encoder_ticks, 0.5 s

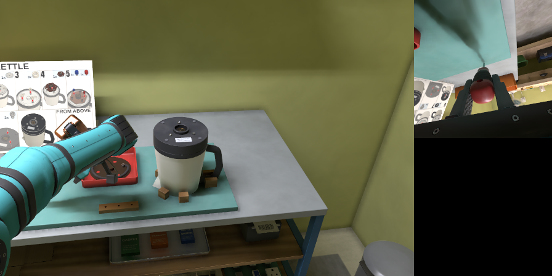R joints 45 -13 124 48 82 -112, 468 -177 122, 44 60 -67, -81 59 0, 32. Base. Camera -412 10 811, 67 -51 -54, -57 -82 7
2563,1900,3463,2595,2984,770,32,0,0,2048

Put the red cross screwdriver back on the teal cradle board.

2607,1940,3523,2588,2944,670,30,0,0,2048
